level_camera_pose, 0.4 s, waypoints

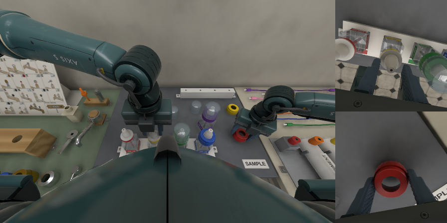R 304 447 229, 0 100 0, 87 0 -49, 54. L -45 321 176, 0 100 1, 100 0 0, 36. Base. Head 0 52. Camera 482, 0 79 62, 100 0 0
R576612307500600500587500451054 L489580294500600501600500500036 B500500500 E500500

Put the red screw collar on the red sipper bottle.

R569590304500600500590500457045 L486569300500600501600499508075 E499500
